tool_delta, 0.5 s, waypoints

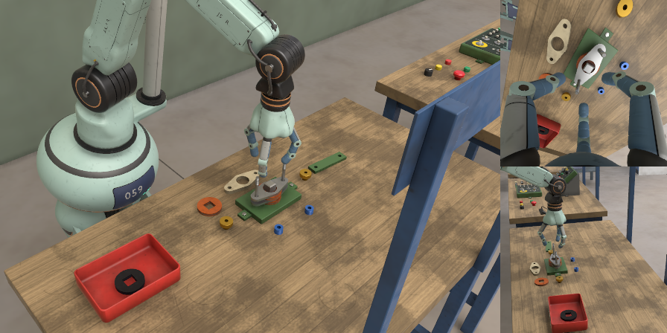R 69 659 872, -3 100 5, 71 5 -71, 63, tips 0 -40 147, 34 20 147, -34 20 147. Base. Camera 791, 3 61 79, 100 -5 0

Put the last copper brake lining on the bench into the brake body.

R419441511494499502492t500504500i497498500m503498500 B500500500
